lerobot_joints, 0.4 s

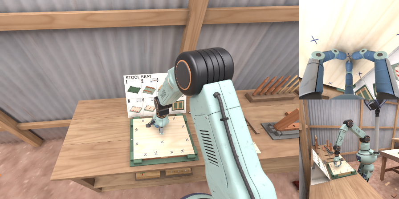R joints -12 44 107 -2 24 14, 458 103 827, -1 0 -100, 100 0 -1, 16, tips 0 -16 132, 14 8 132, -14 8 132. Torso joints 313. Base. Head -5 48. Camera 48 203 1564, 67 -6 -74, -9 -100 0
{"j1.pos": -12.2, "j2.pos": 44.1, "j3.pos": 107.5, "j4.pos": -2.3, "j5.pos": 24.1, "j6.pos": 14.4, "grip.pos": 12, "thumb_x.pos": 0.0, "thumb_y.pos": -15.9, "thumb_z.pos": 132.2, "index_x.pos": 14.2, "index_y.pos": 8.1, "index_z.pos": 132.1, "middle_x.pos": -14.3, "middle_y.pos": 8.2, "middle_z.pos": 132.2, "t1.pos": 313.0, "forward.pos": 0.0, "left.pos": 0.0, "turn_left.pos": 0.0, "pan.pos": -4.9, "tilt.pos": 48.0}

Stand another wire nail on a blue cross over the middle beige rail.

{"j1.pos": -10.6, "j2.pos": 34.7, "j3.pos": 110.5, "j4.pos": -1.6, "j5.pos": 30.4, "j6.pos": 12.1, "grip.pos": 12, "thumb_x.pos": 0.0, "thumb_y.pos": -16.2, "thumb_z.pos": 131.7, "index_x.pos": 14.0, "index_y.pos": 7.8, "index_z.pos": 132.2, "middle_x.pos": -14.1, "middle_y.pos": 8.0, "middle_z.pos": 132.2, "t1.pos": 313.1, "forward.pos": 0.0, "left.pos": -0.1, "turn_left.pos": 0.0, "pan.pos": -4.9, "tilt.pos": 48.0}
